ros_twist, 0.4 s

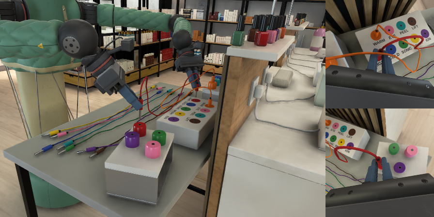R 1004 -274 186, 43 47 -77, 73 -68 0, 12. L 940 129 136, 59 -27 -76, -41 -91 0, 12. Camera 1424 -697 425, -57 72 -39, 77 63 4

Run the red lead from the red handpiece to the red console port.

right_twist: {linear: {x: 0.000, y: -0.001, z: -0.003}, angular: {x: 0.00, y: 0.00, z: 0.00}}
right_gripper: {position: 0.000}
left_twist: {linear: {x: 0.001, y: -0.001, z: -0.003}, angular: {x: 0.00, y: 0.00, z: 0.00}}
left_gripper: {position: 0.000}
